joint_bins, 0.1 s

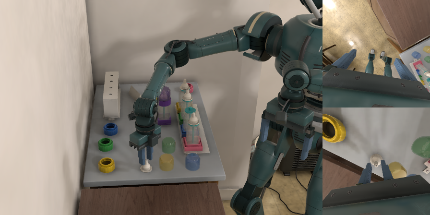R joints 77 42 -92 66 -95 76 -67, 561 -315 45, 0 -1 -100, -100 -4 0, 28. L joints 103 34 -87 90 -79 100 -122, 486 144 291, 0 0 -100, 0 -100 0, 110. Torso joints 407. Base. Camera 1387 555 962, -62 -60 -51, -69 72 0

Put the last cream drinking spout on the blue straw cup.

128 128 128 128 128 128 128 64 128 128 128 128 128 128 128 255 128 128 128 128
